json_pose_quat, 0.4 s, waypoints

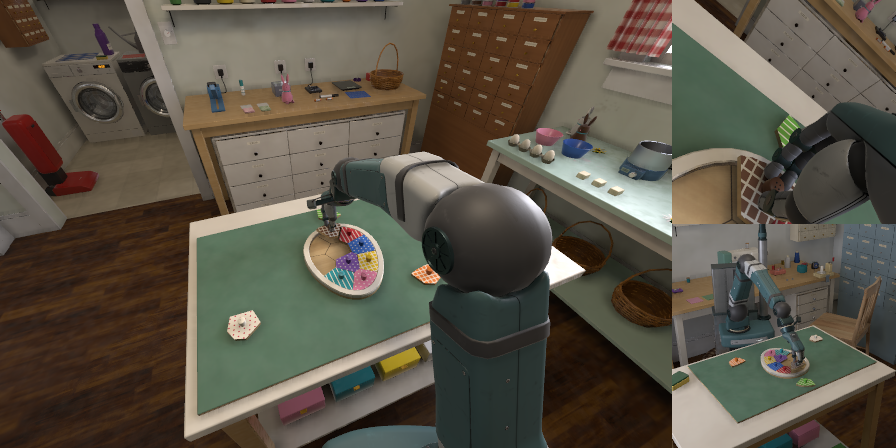R 608 191 65, -7 1 -100, 96 26 -7, 10, tips 15 33 124, 24 58 125, 6 58 125. Base. Camera 24 173 574, 75 0 -66, 0 -100 0
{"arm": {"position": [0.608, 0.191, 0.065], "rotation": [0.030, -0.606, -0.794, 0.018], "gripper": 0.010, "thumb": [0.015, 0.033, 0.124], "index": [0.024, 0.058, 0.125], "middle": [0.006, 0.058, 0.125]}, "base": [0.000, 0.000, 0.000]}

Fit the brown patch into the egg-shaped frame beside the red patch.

{"arm": {"position": [0.611, 0.189, 0.049], "rotation": [0.031, -0.606, -0.795, 0.018], "gripper": 0.000, "thumb": [0.015, 0.036, 0.124], "index": [0.023, 0.057, 0.125], "middle": [0.006, 0.056, 0.125]}}
